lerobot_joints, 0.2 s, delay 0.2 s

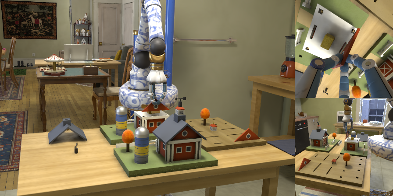R joints -21 17 -9 122 4 41 -14, 424 85 160, 0 0 -100, 92 39 0, 4, tips 0 -11 148, 7 6 147, -7 6 148. Torso joints 582. Base. Camera 1902 88 488, -98 -3 -21, -3 100 2
{"j1.pos": -21.0, "j2.pos": 17.4, "j3.pos": -9.1, "j4.pos": 121.9, "j5.pos": 4.4, "j6.pos": 41.0, "j7.pos": -13.6, "grip.pos": 3, "thumb_x.pos": 0.0, "thumb_y.pos": -10.8, "thumb_z.pos": 148.1, "index_x.pos": 7.2, "index_y.pos": 5.9, "index_z.pos": 147.1, "middle_x.pos": -7.4, "middle_y.pos": 5.7, "middle_z.pos": 147.6, "t1.pos": 581.7, "forward.pos": 0.0, "left.pos": 0.0, "turn_left.pos": 0.0}

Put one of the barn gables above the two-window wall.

{"j1.pos": -20.3, "j2.pos": 20.8, "j3.pos": -8.7, "j4.pos": 119.3, "j5.pos": 4.8, "j6.pos": 43.9, "j7.pos": -14.7, "grip.pos": 0, "thumb_x.pos": 0.0, "thumb_y.pos": 1.1, "thumb_z.pos": 141.4, "index_x.pos": 5.5, "index_y.pos": -1.8, "index_z.pos": 145.2, "middle_x.pos": -5.3, "middle_y.pos": -1.8, "middle_z.pos": 143.4, "t1.pos": 581.7, "forward.pos": 0.0, "left.pos": 0.0, "turn_left.pos": 0.0}
